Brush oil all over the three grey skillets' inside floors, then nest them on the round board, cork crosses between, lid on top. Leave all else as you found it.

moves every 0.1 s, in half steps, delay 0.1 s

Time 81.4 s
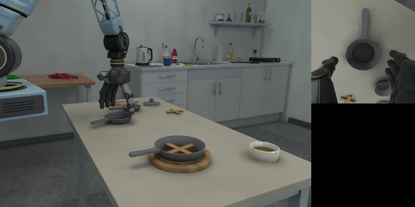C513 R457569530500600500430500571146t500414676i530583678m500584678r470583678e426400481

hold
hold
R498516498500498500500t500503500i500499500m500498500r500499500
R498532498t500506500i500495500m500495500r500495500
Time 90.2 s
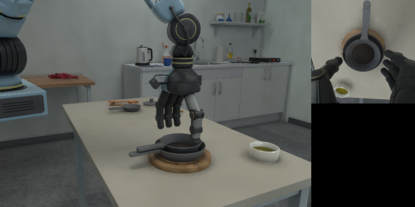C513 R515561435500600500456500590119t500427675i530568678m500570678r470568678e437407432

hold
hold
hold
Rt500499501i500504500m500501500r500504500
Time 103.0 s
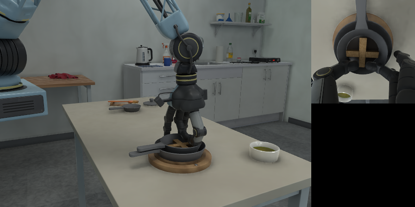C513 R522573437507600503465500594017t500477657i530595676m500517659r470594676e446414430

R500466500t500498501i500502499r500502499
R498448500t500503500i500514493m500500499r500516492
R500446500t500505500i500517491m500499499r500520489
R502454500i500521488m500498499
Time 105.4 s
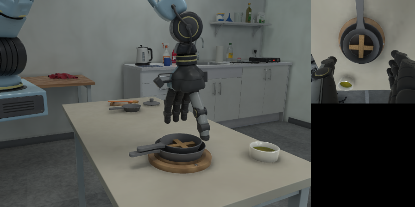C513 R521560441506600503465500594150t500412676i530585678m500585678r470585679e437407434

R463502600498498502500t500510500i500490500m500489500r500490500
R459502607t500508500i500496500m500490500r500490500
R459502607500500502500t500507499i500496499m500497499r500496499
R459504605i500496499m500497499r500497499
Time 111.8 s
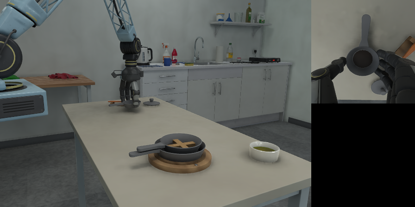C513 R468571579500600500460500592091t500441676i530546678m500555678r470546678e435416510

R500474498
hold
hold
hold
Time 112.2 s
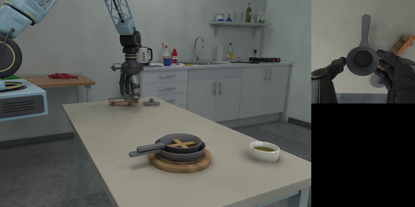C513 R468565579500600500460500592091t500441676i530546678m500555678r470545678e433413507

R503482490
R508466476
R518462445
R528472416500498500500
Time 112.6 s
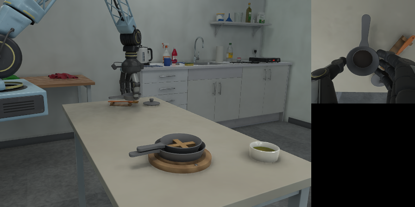C513 R469561576500600500460500592091t500441676i530546678m500555678r470545678e431409502

R535486396
R538492390
R538498390
R538498388500498502500
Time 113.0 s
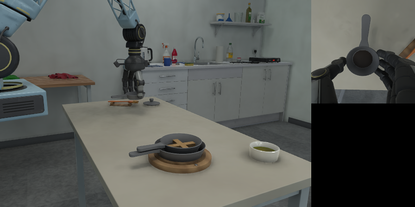C513 R476558555500600500459500591091t500441676i530546678m500555678r470545678e430404489

R538498388
R538498388498498500500
R536498390
R536498388
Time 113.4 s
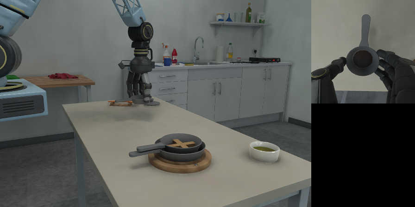C513 R483558532500600500458499591091t500441676i530546678m500555678r470545678e430401477

R538498388
R538498388498498500500
R538496388
R536498388
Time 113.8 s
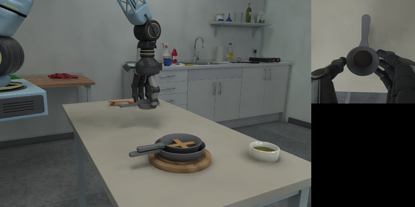C513 R491558509500600500457500590091t500441676i530546678m500555678r470545678e430400466

R536498388
R536498390500498500500
R536498390
R538498388
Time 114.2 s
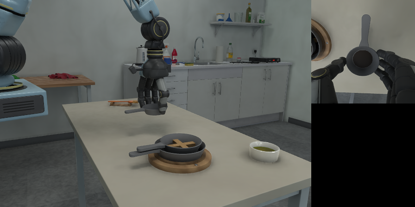C513 R498558489500600501457499590091t500441676i530546678m500555678r470545678e430400458

R538498388498500500500
R538498388
R536498388498498500500
R536498390
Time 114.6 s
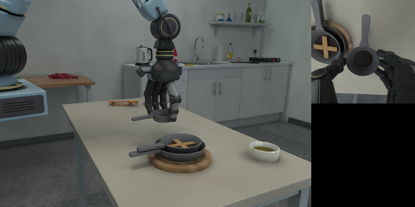C513 R506558463500600501456499590091t500441676i530546678m500555678r470545678e433402445

R533500392
R533504398498500500500
R528514414e519522453
R523522433e523522459
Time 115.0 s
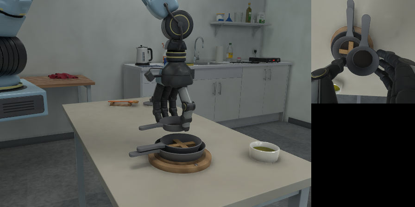C513 R513559441499600500455499589091t500441676i530546678m500555678r470545678e436406435

R513528463e522520475
R505528486e521514493
R498522500
R500510502
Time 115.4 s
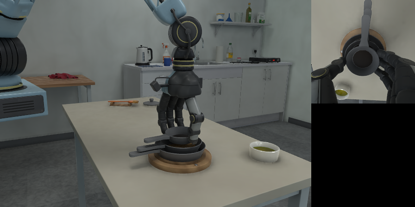C513 R516565434499600500455500589091t500440676i530546678m500555678r470545678e440409432

R498502502500498500500
hold
hold
R500498500
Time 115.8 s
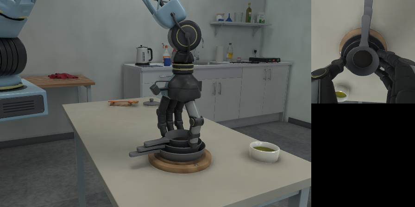C513 R516566434500600500454500589091t500440676i530546678m500555678r470545678e440409431

hold
R500500500t500517500i500490499m500492500r500492499
Rt500506500i500497500m500497500r500497500
Rt500499500i500501500m500501500r500501500
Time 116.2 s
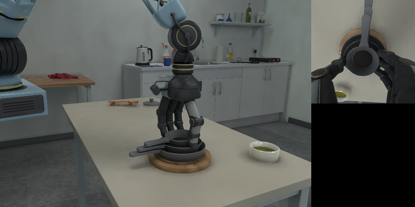C513 R516566434500600500454500589092t500440676i530546678m500555678r470545678e440410431

hold
Ri500501500m500501500r500501500
Rt500499500i500501500m500501500r500501500
Rt500498500i500503500m500503500r500503500
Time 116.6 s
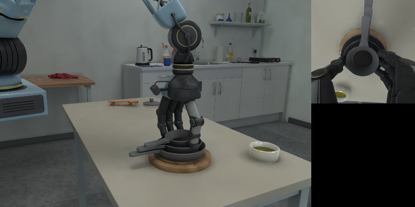C513 R516566434499600500454500589095t500438676i530548678m500557678r470547678e440410431

Rt500496500i500505500m500504500r500505500
Rt500496500i500504500
Rt500498500i500502500m500501500r500503500
Rt500501500i500503500m500499500r500503500
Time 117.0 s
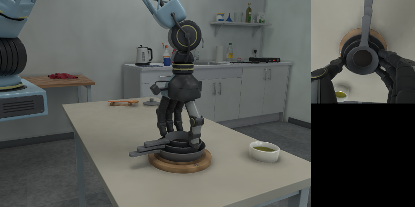C513 R516566434499600500454500589101t500435676i530551678m500560678r470551678e440409431

Rt500503500i500506500m500498500r500506500
R500496500t500504500r500506500
R500484500t500504500
R500468500
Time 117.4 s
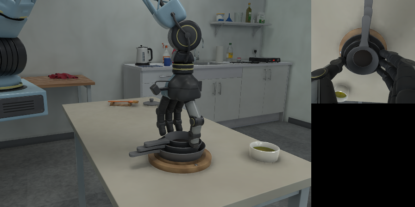C513 R516565434499600500454500589098t500437676i530557678m500559678r470556678e440409432

R500456500
R500454500
R500468500
R500484500
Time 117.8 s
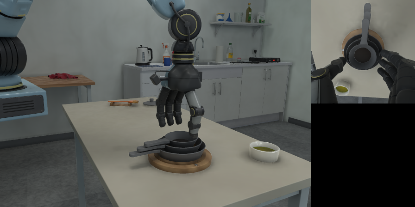C513 R516557434500600500454500589096t500439676i530557678m500558678r470557678e434405433

hold
hold
hold
Rt500499501i500504500m500501501r500504500
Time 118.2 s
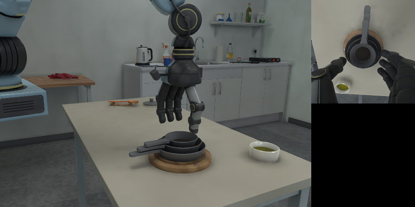C513 R516556434499600500454500589096t500439676i530557678m500558678r470557678e434405433

Rt500491503i500522500m500509502r500516500
Rt500483503i500541494m500521502r500544493
Rt500473501i500550487m500528500r500552487
Rt500475498i500542483m500523498r500545483
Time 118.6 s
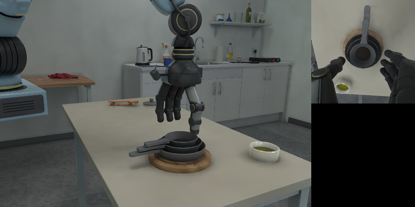C513 R516556434499600500454500589120t500428679i530585677m500572680r470584677e434405433

Rt500484497i500527485r500528484
Rt500492497i500514491r500515489
Ri500508494r500509493
Ri500505496
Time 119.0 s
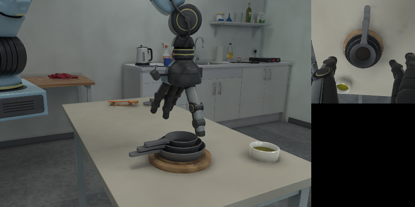C513 R516556434499600500454500589152t500409676i530621660m500590678r470622659e434405433

R499500510t500502500m500497500
R496500530t500507500m500493500
R494502558t500510500m500490500
R490504584t500511500m500489500
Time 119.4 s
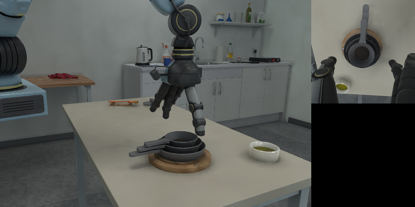C513 R515556437499600500454500589152t500411676i530622660m500586678r470625656e434405434

R487506601t500510500m500490500
R486504609t500508500m500490500
R486504613t500507500m500489500
R486506613t500506499m500489499
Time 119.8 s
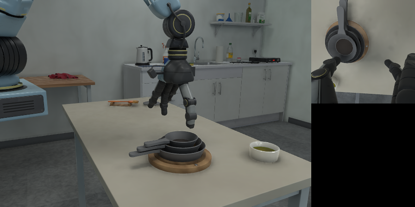C513 R513557456500600500454500589127t500423676i530622660m500573679r470625657e435404443

R486506611t500506499m500489499
R486506611t500507500m500489500
R486506611t500508500m500489500
R486506611t500509500m500489500
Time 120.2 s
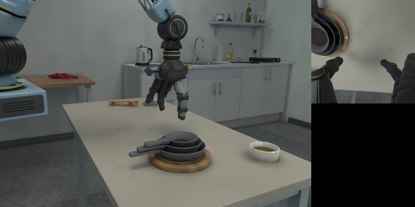C513 R510559482499600500454500589105t500430676i530622660m500559678r470625657e438404456

R486504611t500509500m500488500
R486504611t500509500m500488500
R486506611t500509500m500488500
R486508611t500509500m500488500
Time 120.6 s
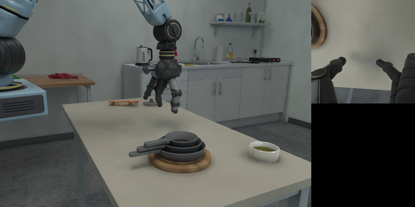C513 R507560505499600499454500589082t500440676i530622660m500545678r470625657e440406467

R486506611t500509500m500489500
R486506611t500509500m500495500
R486506611t500510500m500496500
R486506609t500511500m500498500
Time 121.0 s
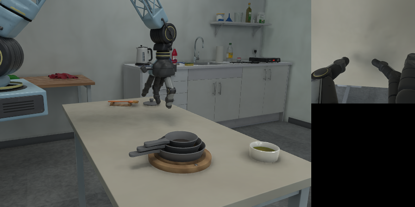C513 R505561526499600499454500589063t500448676i530622660m500535678r470625657e443409475

R486504611t500512500
R486504611t500512500
R486506611t500505499i500502498m500490498r500498501
R486506611502500498500i500503497m500499500r500499500
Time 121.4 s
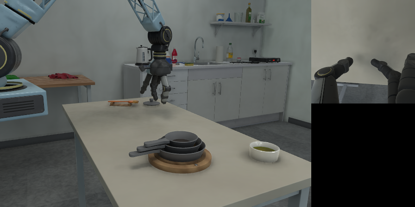C513 R502562549499600499454500589050t500460676i530622660m500533678r470625657e445413488

R486506611t500502500
R484506609t500503500i500505496
R484506609
R486506611i500503497
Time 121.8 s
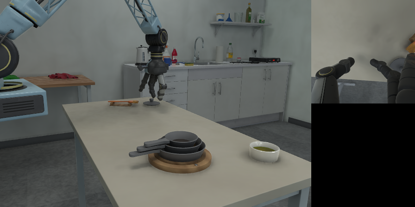C513 R499563574500600500454500589044t500464676i530623659m500531678r470624657e447421504

R486506611m500501500
R486506611
R487506607
R487508605
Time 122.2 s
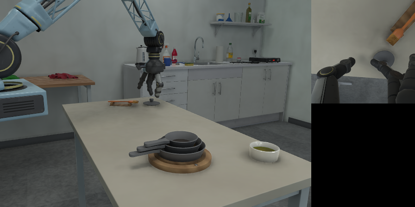C513 R496564598500600500454500589044t500465676i530625657m500532678r470624657e448431518

R488512591
R491514572
R495512546
R498510522
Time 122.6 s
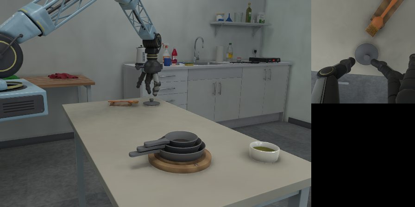C513 R494567615500600500454500589044t500465676i530625657m500532678r470624657e448439528

R499506508
hold
hold
hold
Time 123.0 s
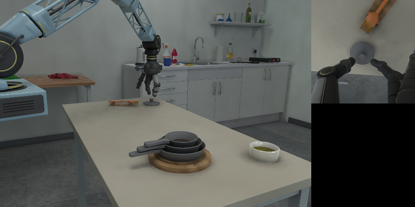C513 R494568617500600500454500589044t500465676i530625657m500532678r470624657e448440529

R500514496t500502500m500499500
R500530496t500505500m500496500
R500540496
R500534500t500504500m500496500
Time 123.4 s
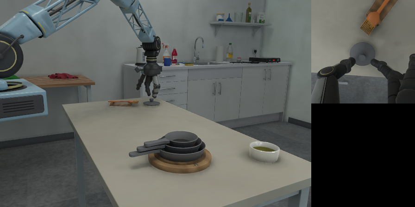C513 R494572616500600500454500589040t500468676i530625657m500530678r470624657e449442530

R500522500t500506499i500498502m500492498r500500501
R500512500t500501500i500500501m500499500r500501500
Rt500504499i500499501m500495499r500499501
Rt500499500i500501499m500502501r500499501
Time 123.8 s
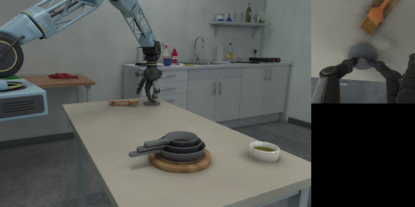C513 R494577616500600500454500589030t500472675i530625657m500525677r470625656e449444531

hold
hold
Rt500502501i500502498m500498501
Rt500504500m500496500
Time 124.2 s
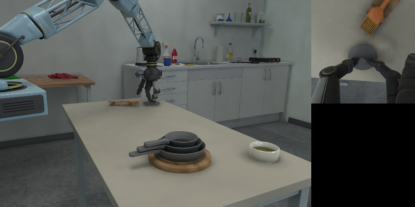C513 R494577616500600500454500589032t500471675i530623659m500526678r470625657e449444531

hold
Rt500505500m500495500
Rt500504500m500495500
Rt500504500
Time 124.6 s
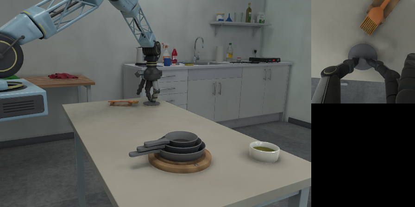C513 R494577616500600500454500589024t500475676i530622660m500522678r470625657e449444531

Rt500499500m500495500
Rt500504499m500493498
Rt500512495i500499500m500481492r500497503
Rt500521492i500496504m500471486r500493506
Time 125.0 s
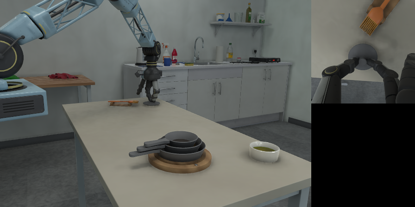C513 R494577617500600500454500589019t500476676i530622660m500519678r470625657e449444531

R500490500t500522491i500493506m500469484r500491507
R500470500i500493505r500490508
R500450500t500521491i500493505r500492506
R500440498i500493505m500469484
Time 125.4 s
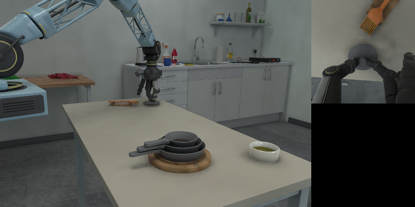C513 R494573617500600500454500589016t500478675i530613666m500518678r470612668e448441530

R500448498i500493505r500498501
R500468500
R500484500i500498501
hold
